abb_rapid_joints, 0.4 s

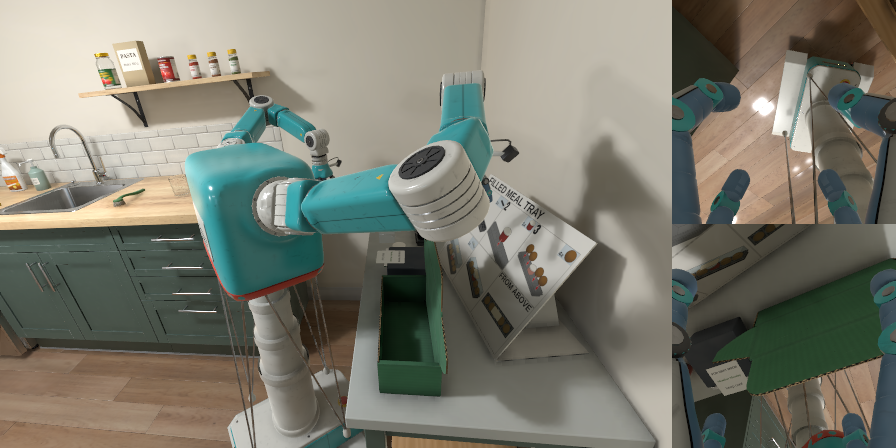R joints 72 99 -42 118 115 -105 -122, 336 -402 309, 0 -1 -100, -97 26 0, 126, tips 0 -73 123, 72 0 123, 0 72 123, -72 0 123. L joints 104 75 -101 133 -81 68 39, 341 250 150, 0 0 -100, 82 -57 0, 75, tips 0 44 123, 44 0 123, 0 -44 123, -44 0 123. Torso joints 419. Base. Camera -160 -851 584, 40 82 -42, 87 -48 -11
T_ROB_R: MoveAbsJ [72.2,99.0,-42.5,118.1,115.3,-105.0,-121.7], vmax, fine, tool0;
T_ROB_R: g_MoveTo 126.1;
T_ROB_R: Set_thumb [0.0,-72.6,123.2];
T_ROB_R: Set_index [72.4,0.0,123.3];
T_ROB_R: Set_middle [0.0,72.4,123.3];
T_ROB_R: Set_ring [-72.4,0.0,123.3];
T_ROB_L: MoveAbsJ [104.2,74.9,-101.4,132.9,-80.9,68.3,39.0], vmax, fine, tool0;
T_ROB_L: g_MoveTo 74.9;
T_ROB_L: Set_thumb [0.0,44.4,123.0];
T_ROB_L: Set_index [43.9,0.0,123.2];
T_ROB_L: Set_middle [0.0,-43.9,123.2];
T_ROB_L: Set_ring [-43.6,0.0,123.0];
Set_torso [418.8];
Set_base [0.0,0.0,0.0];

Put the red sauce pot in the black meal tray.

T_ROB_R: MoveAbsJ [72.2,99.2,-42.4,118.1,115.4,-105.0,-121.8], vmax, fine, tool0;
T_ROB_R: Set_index [72.3,0.0,123.3];
T_ROB_R: Set_ring [-72.3,0.0,123.3];
T_ROB_L: MoveAbsJ [104.3,74.9,-101.4,133.0,-80.9,68.3,39.0], vmax, fine, tool0;
T_ROB_L: g_MoveTo 75.4;
T_ROB_L: Set_thumb [0.0,44.6,123.0];
T_ROB_L: Set_index [43.9,0.0,123.0];
T_ROB_L: Set_middle [0.0,-43.9,123.0];
T_ROB_L: Set_ring [-43.9,0.0,123.0];
Set_base [4.5,9.5,-14.4];
